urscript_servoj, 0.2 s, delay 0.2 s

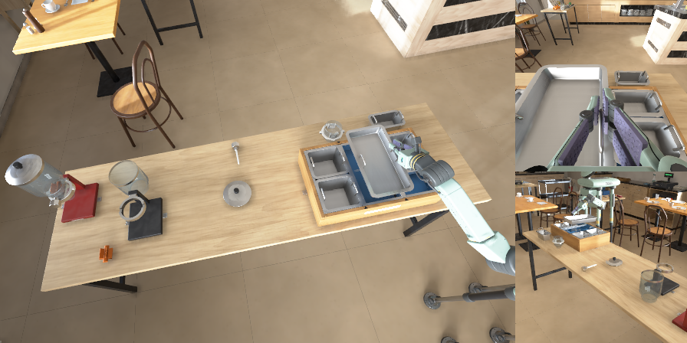R joints -96 94 66 71 71 61 26, 718 527 266, 84 0 -54, 0 -100 0, 5. Torso joints 561. Base. Camera 206 1132 1194, 49 -3 -87, -19 -98 -7
servoj([-1.6670, 1.6356, 1.1565, 1.2472, 1.2343, 1.0620, 0.4487])
rq_move(244)
set_torso([0.561])
set_base([0.000, 0.000, 0.0000])

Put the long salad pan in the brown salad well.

servoj([-1.6699, 1.6194, 1.1819, 1.2743, 1.2583, 1.0431, 0.4406])
rq_move(255)
set_base([0.000, 0.000, 0.0001])
